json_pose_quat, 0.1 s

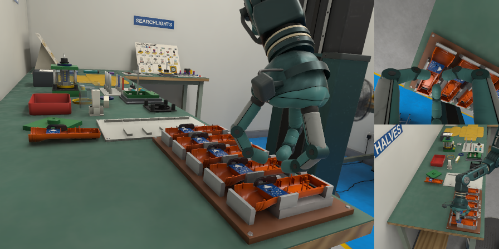R 282 347 73, 0 0 -100, 2 -100 0, 26, tips 0 -22 137, 18 11 136, -18 11 136. Base. Camera 537 634 225, -35 -90 -27, -94 34 8
{"arm": {"position": [0.282, 0.347, 0.073], "rotation": [0.001, -1.000, -0.008, 0.001], "gripper": 0.026, "thumb": [0.000, -0.022, 0.137], "index": [0.018, 0.011, 0.136], "middle": [-0.018, 0.011, 0.136]}, "base": [0.000, 0.000, 0.000]}

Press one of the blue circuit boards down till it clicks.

{"arm": {"position": [0.282, 0.349, 0.070], "rotation": [0.019, -1.000, -0.012, 0.000], "gripper": 0.040, "thumb": [0.000, -0.029, 0.137], "index": [0.025, 0.014, 0.137], "middle": [-0.024, 0.015, 0.137]}}
